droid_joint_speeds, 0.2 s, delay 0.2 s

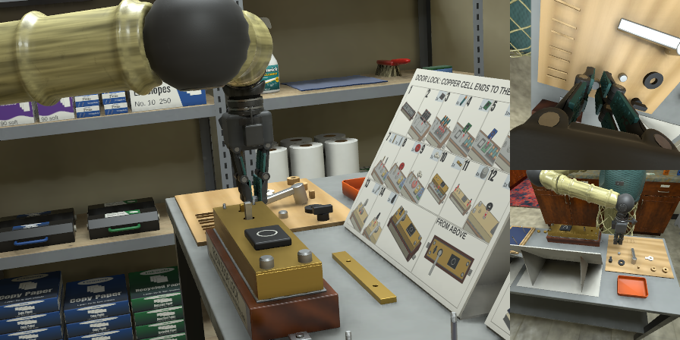R joints 94 25 81 108 -89 -83 -15, 655 53 67, 0 0 -100, 99 12 0, 13. Torso joints 636. Camera 510 -1206 381, 12 97 -21, 99 -14 -8

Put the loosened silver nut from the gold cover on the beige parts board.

[-0.11, -0.04, -0.01, -0.06, -0.08, 0.01, 0.18, 0.92, 0.017]
